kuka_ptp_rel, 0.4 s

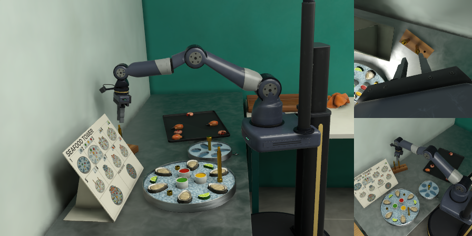R joints 4 68 25 3 80 -22, 750 -30 196, 13 5 -99, 31 -95 -1, 32. Torso joints 543. Base. Camera 588 1719 761, -6 -95 -32, -99 8 -7

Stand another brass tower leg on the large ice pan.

PTP_REL {A1 0.85, A2 3.55, A3 -6.33, A4 0.10, A5 2.82, A6 -0.70}
